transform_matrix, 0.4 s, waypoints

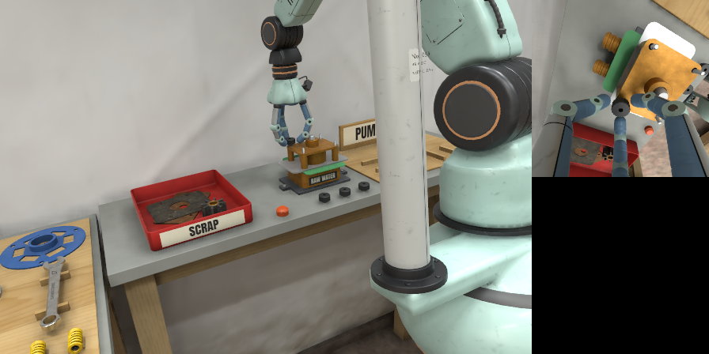R 454 87 111, -1 0 -100, -100 7 1, 33, tips 0 -24 146, 21 12 146, -21 12 147. Base. Camera -411 515 408, 86 -35 -38, -41 -91 -9
matrix: -0.073 -0.997 -0.009 0.454 -0.997 0.073 0.001 0.087 -0.001 0.009 -1.000 0.111; gripper: 0.033; thumb: 0.000 -0.024 0.146; index: 0.021 0.012 0.146; middle: -0.021 0.012 0.147
base: 0.000 0.000 0.000

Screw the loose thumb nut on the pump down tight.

matrix: -0.083 -0.997 -0.009 0.454 -0.997 0.083 0.002 0.087 -0.001 0.009 -1.000 0.110; gripper: 0.028; thumb: 0.000 -0.020 0.146; index: 0.018 0.010 0.146; middle: -0.017 0.010 0.147
